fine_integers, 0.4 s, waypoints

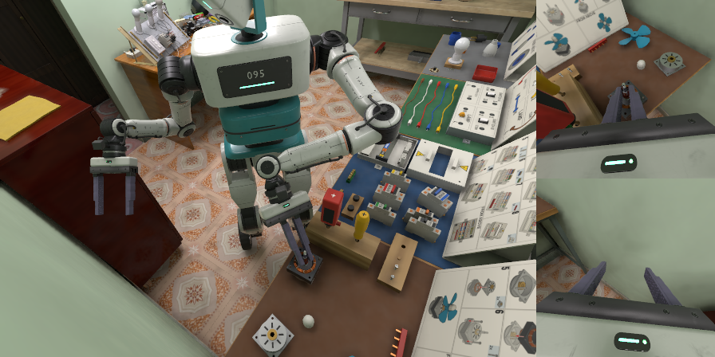R 314 -500 105, 76 -15 -64, -20 -98 0, 90. L 555 46 74, 70 21 -69, 29 -96 0, 16. Base. Camera 863 -25 759, -66 1 -75, 13 99 -10
31394,-49954,10489,27543,-2793,12975,8967,55506,4624,7368,-27540,-4025,-11847,1602,0,0,0

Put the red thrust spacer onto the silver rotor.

31367,-49977,10466,27542,-2793,12977,8967,55453,4633,6643,-27546,-4022,-11848,0,-4,-2,-3
